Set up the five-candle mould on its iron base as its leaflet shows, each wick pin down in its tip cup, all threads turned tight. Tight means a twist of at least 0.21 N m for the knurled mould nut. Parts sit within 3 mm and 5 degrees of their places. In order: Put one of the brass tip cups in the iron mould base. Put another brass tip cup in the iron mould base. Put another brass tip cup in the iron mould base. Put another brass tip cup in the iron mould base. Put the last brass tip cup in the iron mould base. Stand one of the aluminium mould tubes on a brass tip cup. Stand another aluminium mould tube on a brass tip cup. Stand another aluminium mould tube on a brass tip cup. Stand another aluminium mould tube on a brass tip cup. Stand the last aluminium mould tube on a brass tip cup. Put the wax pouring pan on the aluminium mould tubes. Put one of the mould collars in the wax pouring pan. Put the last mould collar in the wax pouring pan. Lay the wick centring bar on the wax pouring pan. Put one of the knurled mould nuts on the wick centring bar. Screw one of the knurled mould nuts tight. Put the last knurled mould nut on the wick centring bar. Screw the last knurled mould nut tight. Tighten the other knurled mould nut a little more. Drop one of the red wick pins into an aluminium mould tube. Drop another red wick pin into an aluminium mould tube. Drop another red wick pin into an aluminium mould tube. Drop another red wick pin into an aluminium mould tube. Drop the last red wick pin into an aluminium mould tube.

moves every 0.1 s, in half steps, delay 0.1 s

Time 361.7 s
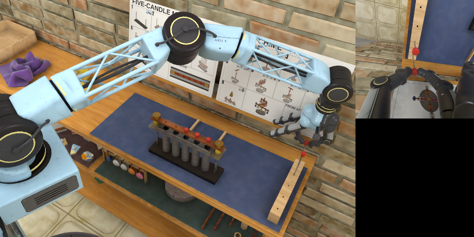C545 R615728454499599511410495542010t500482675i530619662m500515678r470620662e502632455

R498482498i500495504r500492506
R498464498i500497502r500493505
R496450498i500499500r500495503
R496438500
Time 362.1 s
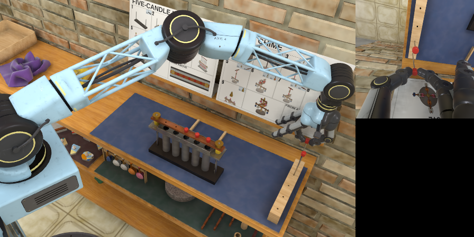C545 R615725453499599511410495542008t500483675i530609670m500515678r470610669e501630455

R494432500500498500500
R480438503500494500500
R462446506500490500500
R435456513500484500500
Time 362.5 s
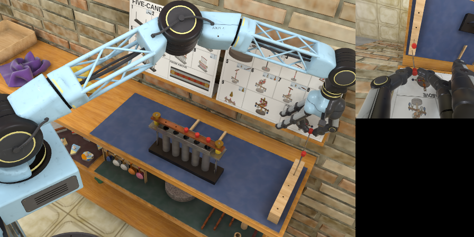C545 R614712453499599511409495541008t500483675i530603674m500515678r470603674e499622455

R415464516500478500500
R399472521500472502500
R393474521498470502500
R391476522498470502500
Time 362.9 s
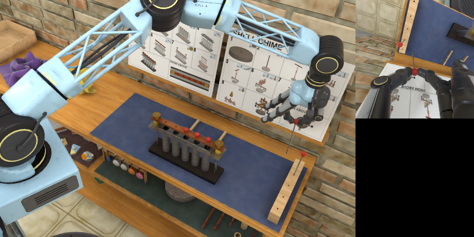C545 R598705457498599512404495527008t500483675i530603674m500515678r470603674e486609465

R391474522498472502500
R391474522498472502500
R393476521498470502500
R391476522498470502500
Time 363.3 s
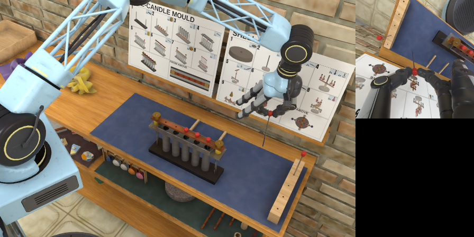C545 R576700461495599511400495507008t500483675i530603674m500515678r470603674e469595473

R391474522500470502500
R391474522500470502500
R391474522498470502500
R391476524498470502500
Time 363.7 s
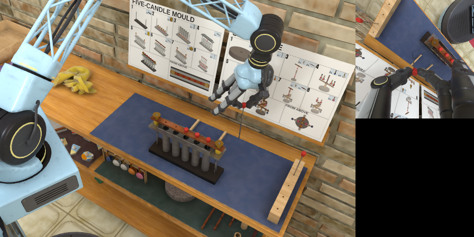C545 R554695464493599510401495486008t500483675i530603674m500515678r470603674e451581475

R391474524498470502500
R391474522498472502500e428468506
R391474522498472502500e428470502
R391474522498470502500e430468494
